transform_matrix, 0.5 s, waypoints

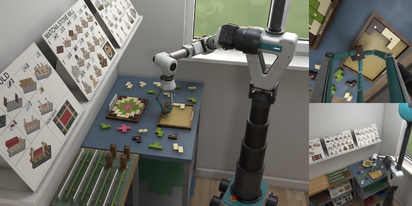R 113 -502 933, 1 0 -100, -36 93 0, 27, tips 0 -21 199, 17 10 198, -17 10 199. Base. Camera 1787 285 2198, -74 -39 -55, -46 89 0
matrix: -0.933 -0.360 0.013 0.113 -0.360 0.933 0.002 -0.502 -0.013 -0.003 -1.000 0.933; gripper: 0.027; thumb: 0.000 -0.021 0.199; index: 0.017 0.010 0.198; middle: -0.017 0.010 0.199
base: 0.000 0.000 0.000

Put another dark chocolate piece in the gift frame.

matrix: -0.544 -0.839 0.006 -0.014 -0.839 0.544 0.000 -0.426 -0.003 -0.005 -1.000 0.932; gripper: 0.012; thumb: 0.000 -0.017 0.198; index: 0.016 0.008 0.198; middle: -0.014 0.007 0.198
